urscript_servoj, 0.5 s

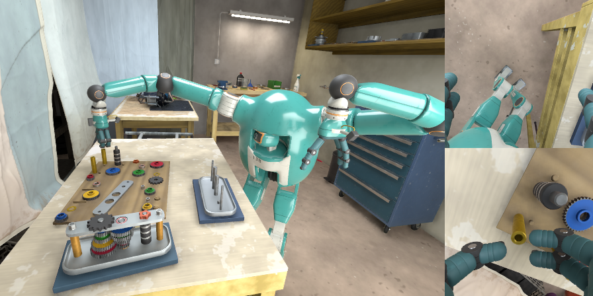R joints 121 100 -116 57 117 -79 -92, 454 -673 96, 1 0 -100, 38 93 0, 21, tips 0 -21 129, 12 18 130, -12 18 130. L joints 115 89 -56 131 -62 100 26, 358 231 218, 0 0 -100, 69 -73 0, 126, tips 0 75 145, 12 -74 147, -12 -74 147. Torso joints 384. Base. Camera 1106 220 503, -85 -39 -36, -44 89 7
servoj([2.1104, 1.7517, -2.0285, 0.9999, 2.0437, -1.3711, -1.6002]) # right
rq_move(212) # right
set_thumb([0.000, -0.021, 0.129]) # right
set_index([0.012, 0.018, 0.130]) # right
set_middle([-0.012, 0.018, 0.130]) # right
servoj([2.0073, 1.5551, -0.9836, 2.2827, -1.0808, 1.7484, 0.4595]) # left
rq_move(0) # left
set_thumb([0.000, 0.075, 0.145]) # left
set_index([0.012, -0.074, 0.147]) # left
set_middle([-0.012, -0.074, 0.147]) # left
set_torso([0.384])
set_base([0.000, 0.000, 0.0000])

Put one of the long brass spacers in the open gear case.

servoj([2.0404, 1.7361, -2.0333, 1.0074, 2.0845, -1.3044, -1.6079]) # right
rq_move(210) # right
set_thumb([0.000, -0.021, 0.130]) # right
set_index([0.012, 0.019, 0.131]) # right
set_middle([-0.012, 0.019, 0.131]) # right
set_base([0.000, 0.000, 0.0004])
